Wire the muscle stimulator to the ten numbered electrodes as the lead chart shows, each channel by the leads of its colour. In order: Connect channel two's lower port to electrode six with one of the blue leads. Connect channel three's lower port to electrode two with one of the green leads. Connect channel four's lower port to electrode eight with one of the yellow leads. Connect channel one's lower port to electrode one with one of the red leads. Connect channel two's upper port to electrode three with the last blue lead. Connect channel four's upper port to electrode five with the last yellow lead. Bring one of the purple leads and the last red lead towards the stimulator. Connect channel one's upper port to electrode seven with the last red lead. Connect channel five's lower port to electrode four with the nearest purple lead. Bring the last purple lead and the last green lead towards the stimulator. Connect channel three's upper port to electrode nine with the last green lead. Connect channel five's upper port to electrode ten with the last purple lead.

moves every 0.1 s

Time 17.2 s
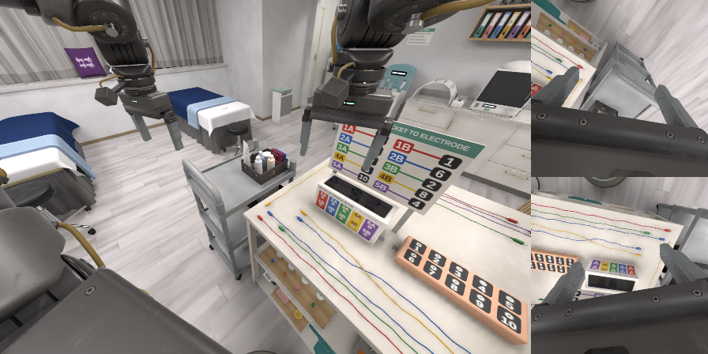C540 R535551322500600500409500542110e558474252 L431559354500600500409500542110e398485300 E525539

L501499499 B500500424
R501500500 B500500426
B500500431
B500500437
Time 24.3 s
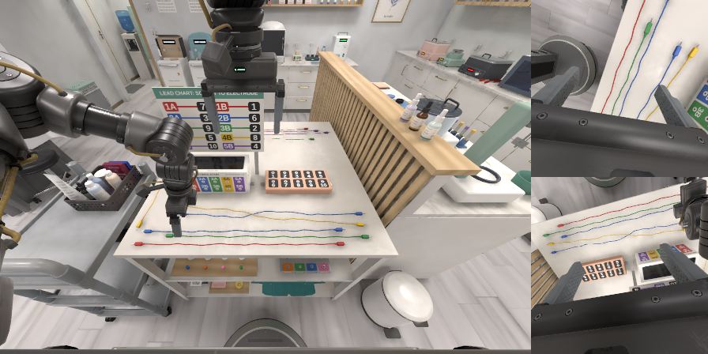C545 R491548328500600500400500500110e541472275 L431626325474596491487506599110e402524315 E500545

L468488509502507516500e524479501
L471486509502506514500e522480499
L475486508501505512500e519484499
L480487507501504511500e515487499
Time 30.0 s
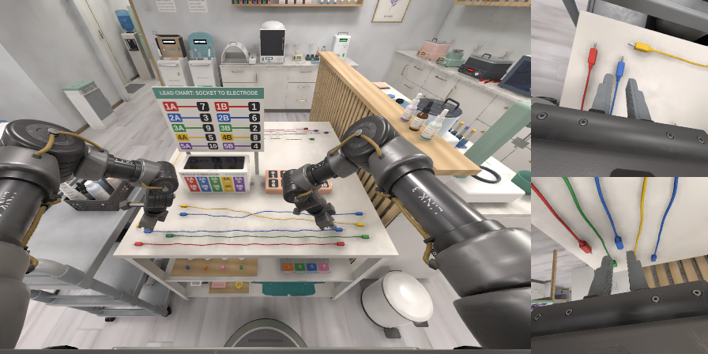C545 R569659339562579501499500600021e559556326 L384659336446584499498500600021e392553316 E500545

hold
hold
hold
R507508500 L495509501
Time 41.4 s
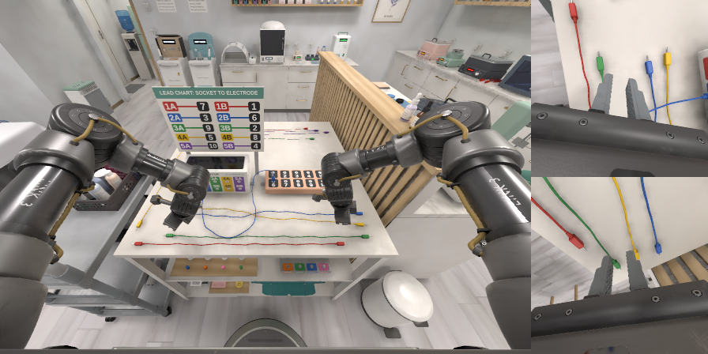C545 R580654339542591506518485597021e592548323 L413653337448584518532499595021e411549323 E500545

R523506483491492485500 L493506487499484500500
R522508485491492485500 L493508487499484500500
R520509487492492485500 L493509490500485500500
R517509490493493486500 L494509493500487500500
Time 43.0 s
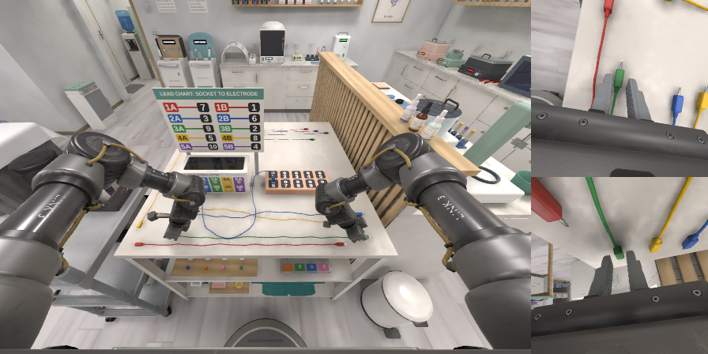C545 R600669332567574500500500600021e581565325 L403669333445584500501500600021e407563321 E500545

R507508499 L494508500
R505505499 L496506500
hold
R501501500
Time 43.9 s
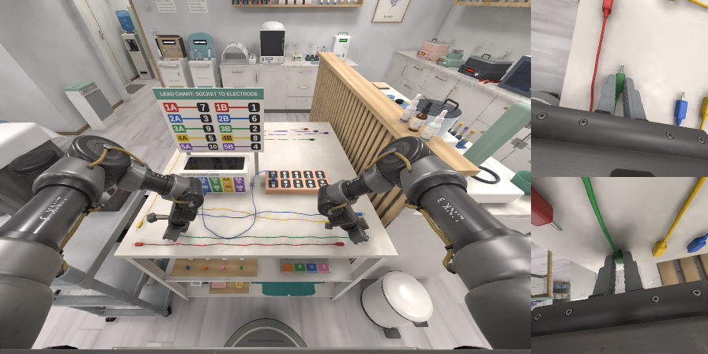C545 R602671332567574500500500600013e583567324 L402671333445584500501500600012e406565321 E500545

hold
hold
R498494501 L502495500
R495484503 L504487500500501500500
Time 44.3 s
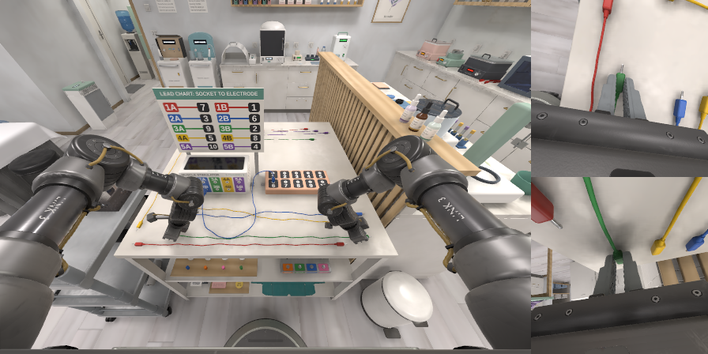C545 R602670332567574500500500600012e583566324 L402670333445584501501500600012e406564321 E500545

R490474508502502503500 L508479503500504500500e503481503
R485469513504505508500 L512474505500508500500e507478504
R480469520507507512500 L516473508500512500500e509476504
R476472525508508515500 L520475511500515500500e511479504
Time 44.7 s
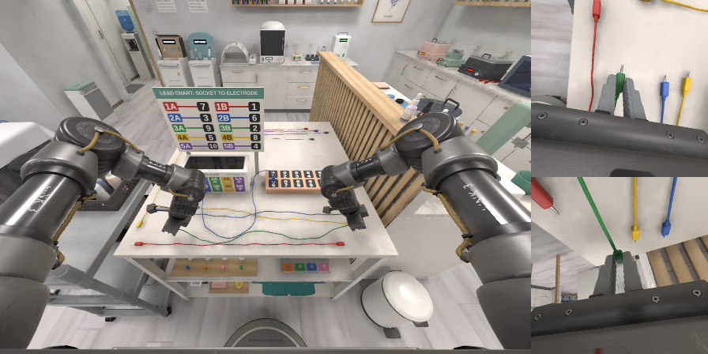C545 R594657339557582501508493599012e587554324 L408659335446584508514500599012e408555322 E500545

R473475529509509516500 L522479514500517500500
R472478531509509516500 L522483515500517500500
R471481532509509516500 L521487515500517500500
R471484532509509516500 L520490515500517500500
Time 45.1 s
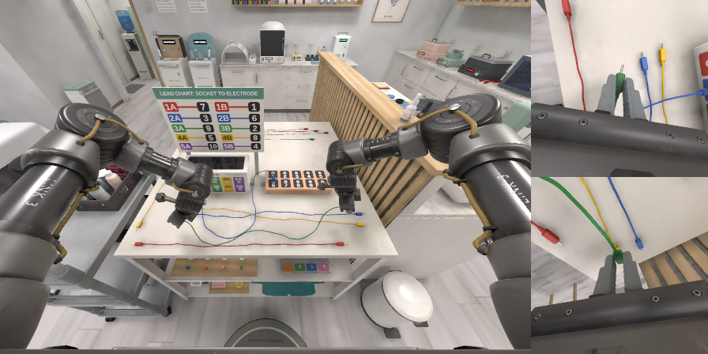C545 R583648351538592506523484596012e593544322 L417653342450584521538500592012e413549323 E500545

R470486532509509516500e514497495 L519492515500518500500
R471487532510509516500e513503496 L519494516500518500500
R471489532510509516500e509501497 L518496517500517500500
R471490533510508516500e506501498 L518498516500517500500
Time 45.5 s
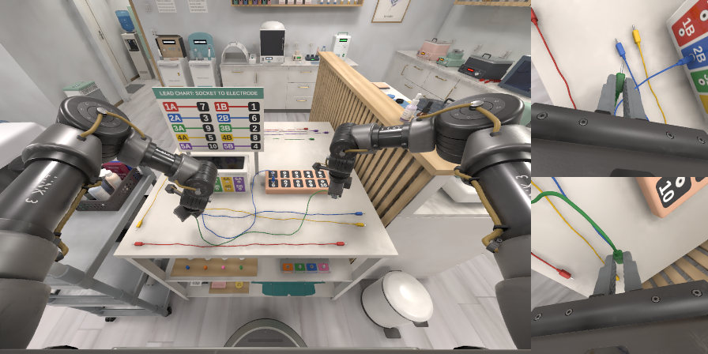C545 R570643365517597515540479589012e597543321 L424650348456584533560500580012e416546324 E500545

R470491533509508516500 L517499516501517500500
R471492532509509516500 L516500516501517500500e493506499
R471494533509509516500 L515502517500518500500e487510498
R471495534510509515500 L513504517500518500500e483513497
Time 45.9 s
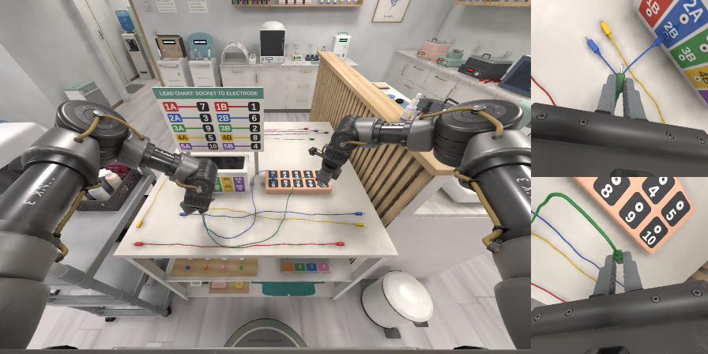C545 R558640379498596526556479580012e598545321 L431651355466584543578501562012e414548324 E500545

R471496533510509515500 L512505517501517499500e480514496
R470497533510509516500 L512506517500517499500e478516495
R471499532509509516500 L512508516500517500500e479518495
R471500533510509516500 L511509516500518500500e478518493
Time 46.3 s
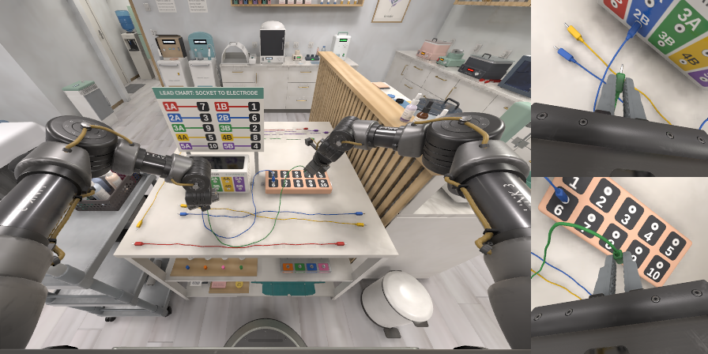C545 R546639393481590540570484569012e597552321 L436654362477584550591501541012e407554322 E500545

R471501533510509516500 L510509517501518499500e478514492
R472505531510508516500 L509511517500517499500e483510494
R472506531510509515500 L507512517500517500500
R473510530510509515500 L506512517500516500500
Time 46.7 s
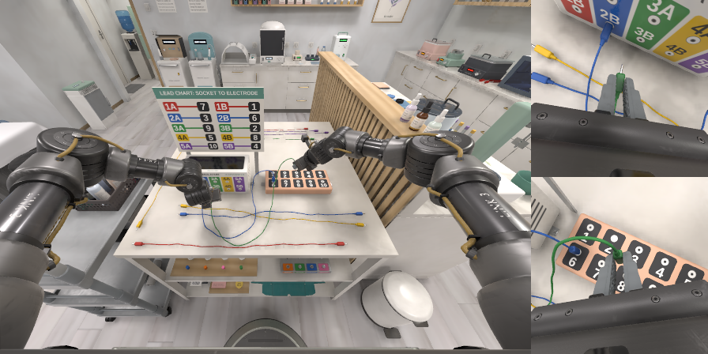C545 R534640406469578555581492558012e593561322 L440658370490584554598501517012e400559319 E500545

R475513527509508514500 L505511516500515499500e485512493
R480517523507507512500 L504510514500513499500e487514493
R485518516505504508500 L502509513501509499500e493510496
R490519509503502504500 L501508513e502506500
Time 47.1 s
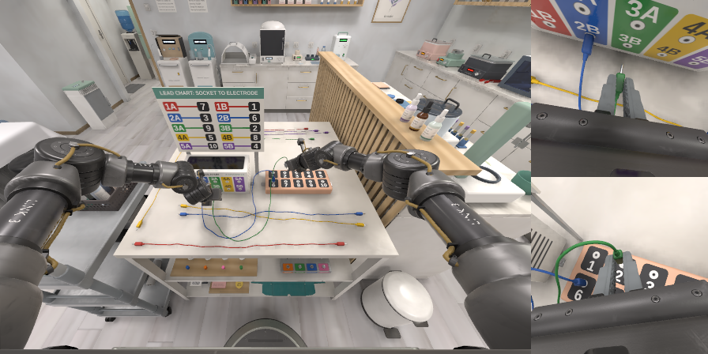C545 R527647415463568564586500551012e586573322 L441662376499584555600500502012e397563317 E500545

R496515504 L500505510500501500500e503504501
R499508501 Le501503500
L501500500
R499500498
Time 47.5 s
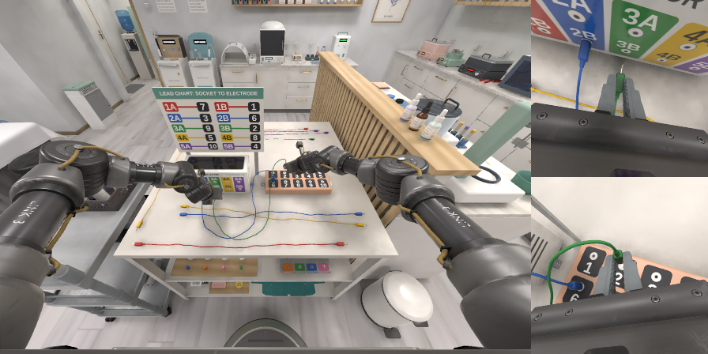C545 R526650416463567564586500550012e582577322 L441664378499584555600500501012e397565317 E500545

hold
hold
R500506501 L501500506500501500500
R499512502 L501501512
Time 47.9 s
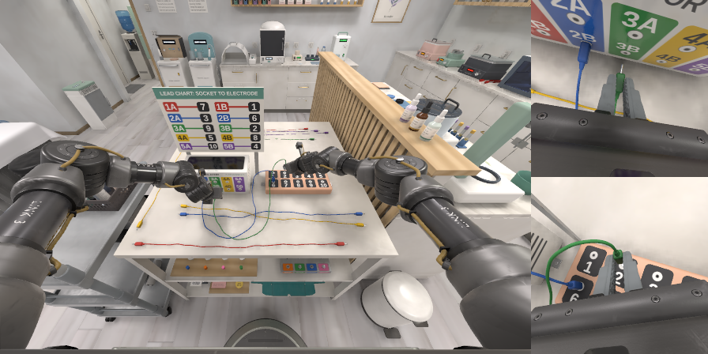C545 R526651416463567564586500550012e582578322 L441664380499584555600500501012e398565318 E500545

R499513501 L501501512
R500510500 L500500510
R500509500 L500499510
R500509499 L500499509
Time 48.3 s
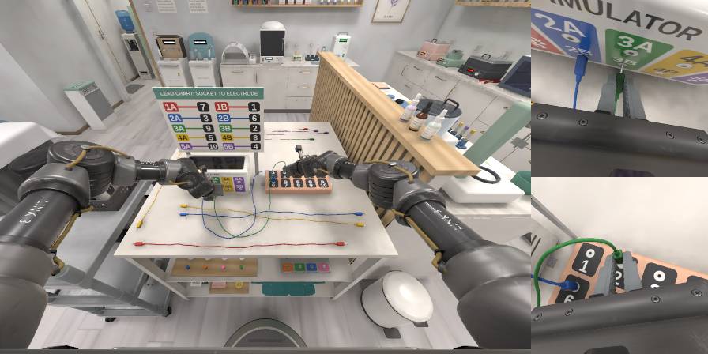C545 R526655416462567564586500550012e579581322 L441664384500584555600500501012e400566319 E500545

R500510499 L500500508
hold
hold
hold
hold
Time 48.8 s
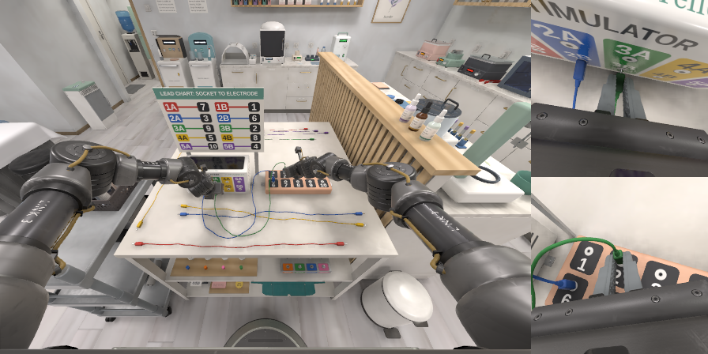C545 R526657416462567565586500550012e578582322 L441664385500584555600500500012e401566319 E500545

R500507500 L500500506
R500512500 L500500511
R500515500 L500500514
R500517501 L500500516
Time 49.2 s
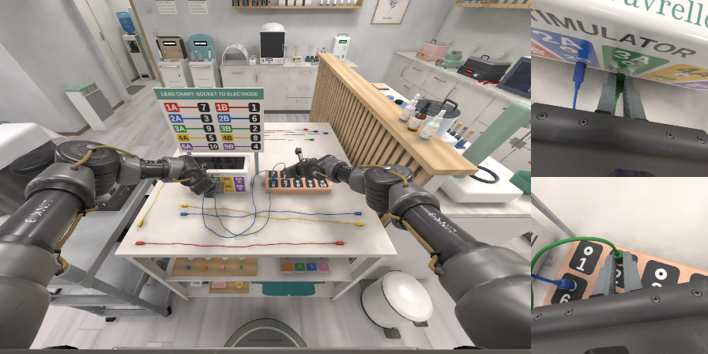C545 R526658418462565566587499550012e577584323 L441664388500585553600500500012e402567321 E500545

hold
hold
hold
R500505500 L500500504
R500499500 L500500499
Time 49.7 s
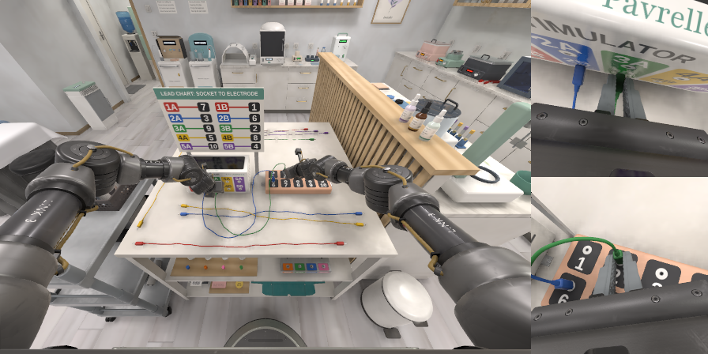C545 R526658416462566565586500550012e577584321 L441664387500584554600500500012e402566320 E500545

R500498500 L500500497
hold
hold
R500498500500500500510 L500500498500500500510
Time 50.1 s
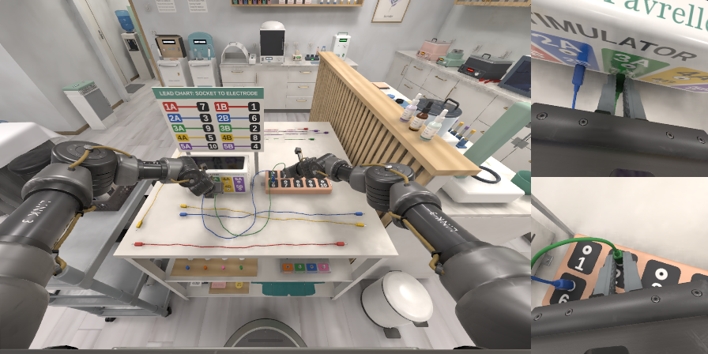C545 R526658416463567564586500550012e578583321 L441664386500584555600500501012e401566319 E500545

R501498500500500500509 L500500498500500500509
hold
hold
R501499498 L500498499
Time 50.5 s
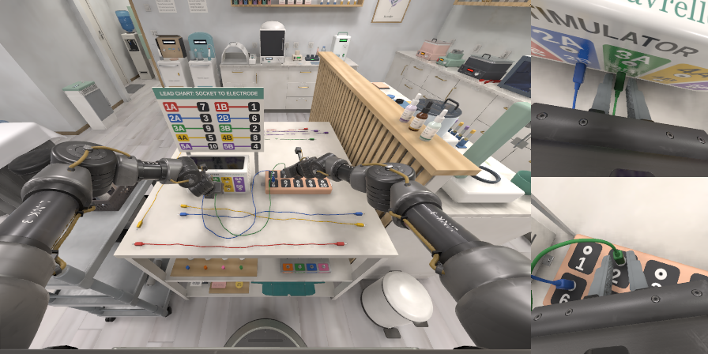C545 R526658416462567564586500551021e578583321 L441664386500584555600500501021e401566319 E500545

R506494492 L499492495
R512488483500500499500 L498485490
R520486473497497495500 L495481486500495500500e493483499
R525487466493494490500 L493481485500490500500e496485500
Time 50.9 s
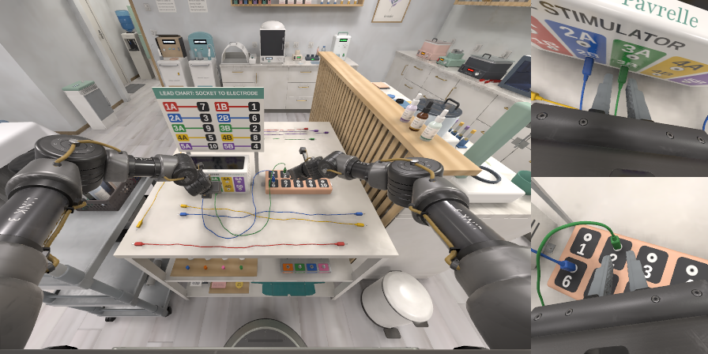C545 R532653408464570561585497552021e589578320 L440657382497584555600500505021e398562318 E500545

R528489466491493487500 L491484487500486500500
R528493467490492485500 L489489489500484500500
R527496469489492485500 L488492491500483500500
R526497469489492485500 L488494491499483500500
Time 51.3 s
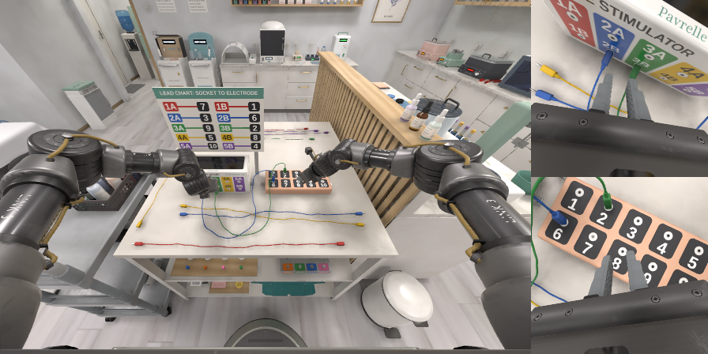C545 R544650394474584548577488562021e599565320 L435653377485583553596499528021e398559318 E500545

R527498470489492485500 L488495492499483501500
R527499470489491484500 L489495492500483501500
R527500471489492484500 L489496493500483500500
R525501472489492484500 L488498494500483500500
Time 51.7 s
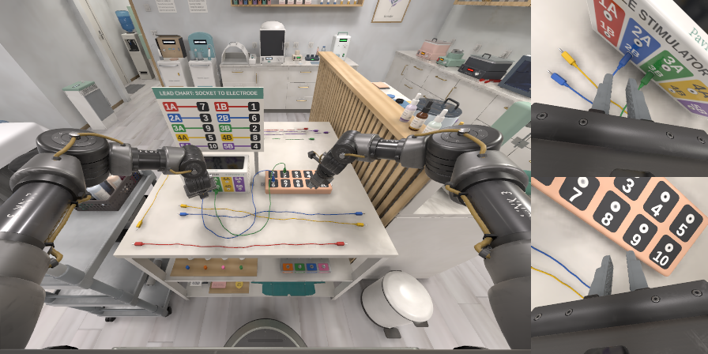C545 R554649382489594533566482573021e600557320 L430651374473584548586499550021e401559320 E500545

R524501473489492484500 L488499494500484500500
R524502473489492484500 L488500494500484501500
R524502474489492485500 L489500495499483501500e514496506
R525503474489492485500 L489500496500483500500e517492506
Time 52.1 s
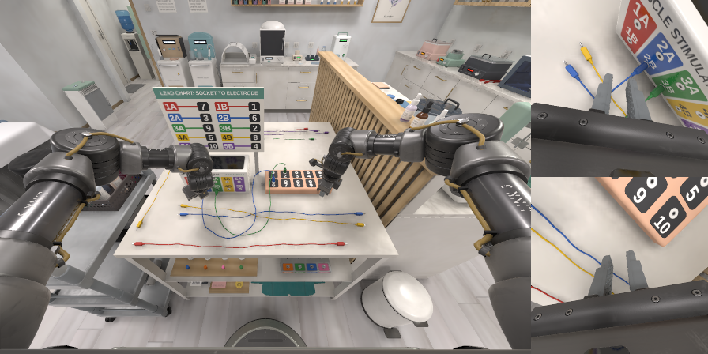C545 R565650371507598518553481583021e598552321 L426651372462584539572500569021e406560321 E500545

R525503475489492484500 L489500496500483500500e516490506
R523504475490492484500e483494505 L489502495500484500500e515496504
R522503476490492484500 L488502496500484500500e512499503
R522503477489492485500 L487503496499483500500e512500503
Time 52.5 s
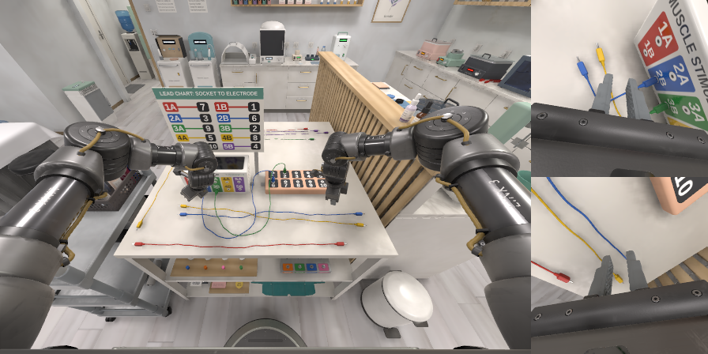C545 R575652361528596507538483591021e592550323 L420652370454584530554499584021e411558323 E500545

R522506477489492485500 L488504496500483500500e516500504
R522507479490492485500 L490504497500484501500
R522507480490492484500 L490505497500484500500
R521508481490492484500 L489508497500484500500
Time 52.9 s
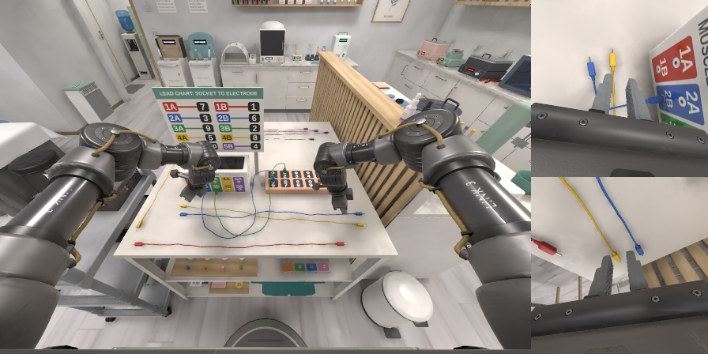C545 R584655352548588497524490597021e584552325 L416654369448584518532499595021e416559324 E500545

R518509483490493485500 L488508498500484500500
R516509485491493486500 L490510498500485500500
R513510489492494488500 L493510499500488500500
R510509494494495490500 L495509499500491500500
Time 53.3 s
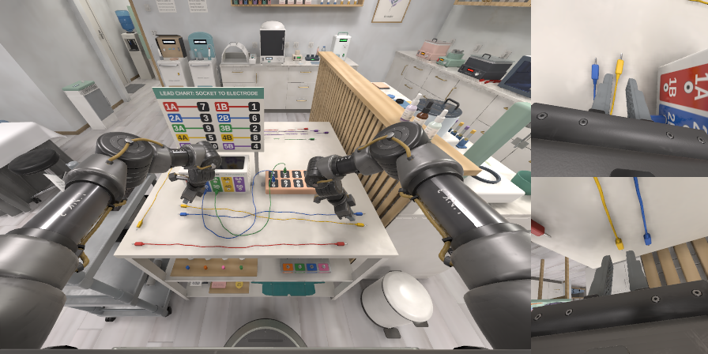C545 R590659347564577492514499599021e576559326 L412658368446584507513500599021e420565324 E500545

R506506497497497494500 L497504500500494500500
hold
hold
hold
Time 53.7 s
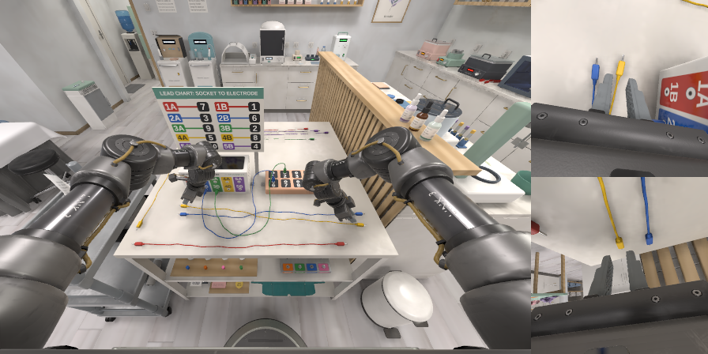C545 R591660347567574492512500599021e573562326 L412659368446584505509500600021e422566324 E500545

hold
R508508500 L495509502500502500500
R516515499 L489518503500503500500
R519518498 L487522502
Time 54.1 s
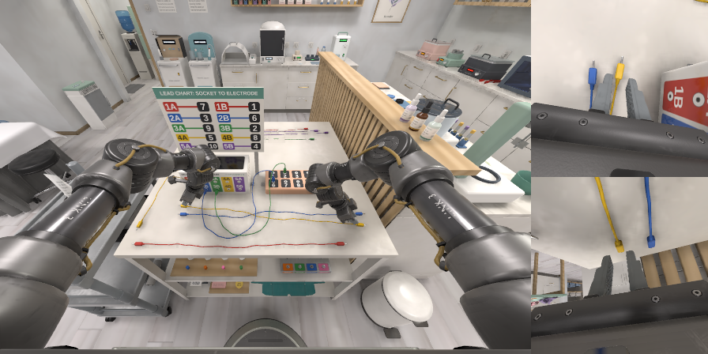C545 R595664346567574492512500599021e574564326 L409663369446584506511500599021e421569324 E500545

R517517498 L488520502500501500500
R514515498 L490516502
R511511499 L492513501
R508508499 L494509501
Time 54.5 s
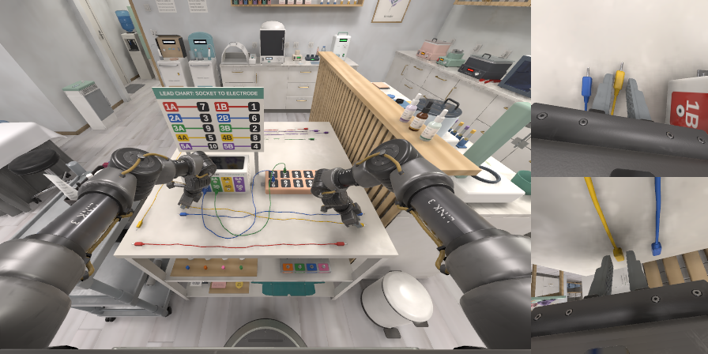C545 R601670346566574492512500599021e577569325 L405670369446584506512500599021e421574323 E500545

R505505499 L497506500
L498503500
R501501500
hold
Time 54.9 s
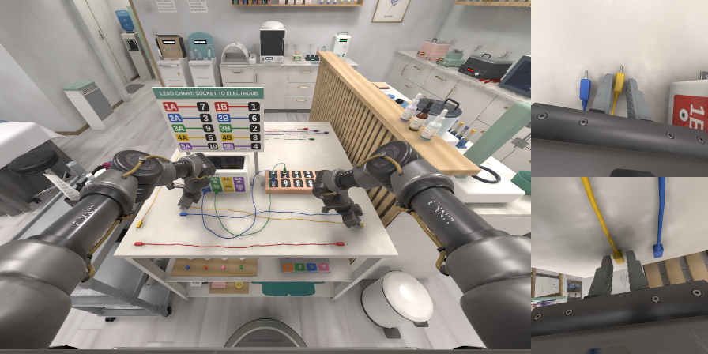C545 R602671346566574492512500599021e578570324 L404671369446584507512500599021e421576323 E500545

R500500500499500500479 L500499500500500500479
hold
hold
hold
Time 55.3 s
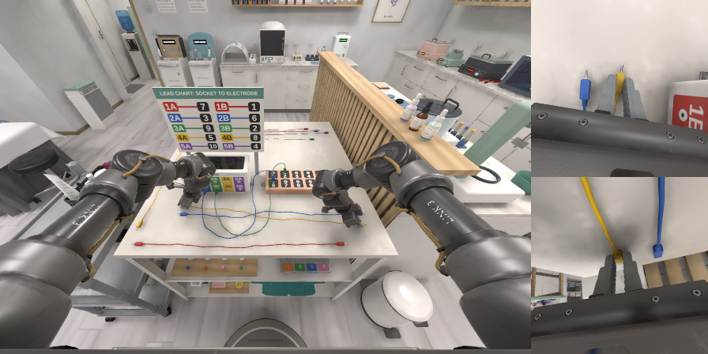C545 R602670346567574492512500599012e578570324 L404671370446584507512500599012e421575323 E500545

R499498500 L501499500
R497490501 L503492499500501500500
R494479503501500501500 L506484498500502500500
R490471507504503505500 L511477497500505500500
